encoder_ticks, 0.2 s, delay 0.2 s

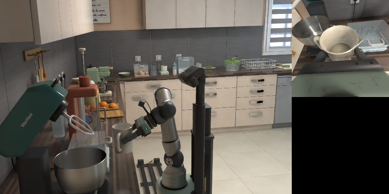R joints 41 10 124 98 -69 83 -91, 337 350 201, 87 0 -50, -1 -100 0, 83. Torso joints 272. Base. Camera 383 1579 673, -12 -97 -23, -99 13 -3
2519,2164,3457,3166,1265,2994,1013,83,272,0,0,2048

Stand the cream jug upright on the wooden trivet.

2520,2165,3458,3166,1263,2994,1014,73,272,-1,-120,2047
